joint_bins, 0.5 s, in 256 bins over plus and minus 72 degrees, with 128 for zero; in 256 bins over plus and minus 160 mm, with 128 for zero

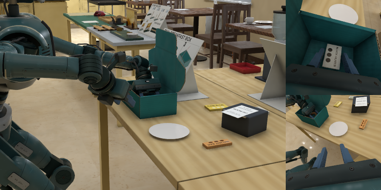R joints 70 117 -75 115 -39 54 -64, 345 -427 177, 53 55 -64, 71 -70 -1, 40. L joints 65 17 -73 75 -89 54 -38, 531 -81 24, 7 -71 -71, -100 -10 0, 55. Torso joints 277. Base. Camera 126 -1481 543, 24 92 -31, 97 -25 0

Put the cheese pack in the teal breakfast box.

128 128 128 128 128 128 128 92 133 129 130 132 129 132 133 134 128 128 128 128
